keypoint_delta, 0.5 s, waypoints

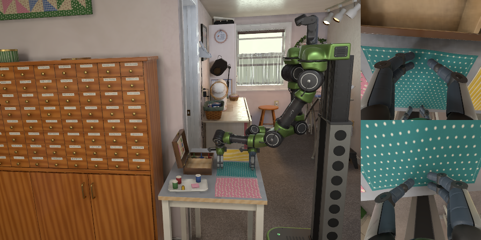R 445 774 1846, 1 100 -1, 19 0 98, 26, tips 0 -22 146, 12 21 147, -12 21 147. L 240 774 1885, 0 100 0, 19 0 98, 25, tips 0 22 145, 12 -21 147, -12 -21 147. Base. Camera 1595, -1 23 97, 100 4 0

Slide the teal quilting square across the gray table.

R500506499499500496501500505t500499500i500500501m500500501 L501506499500501505499501497t500500500i500500500m500500500 B500500500
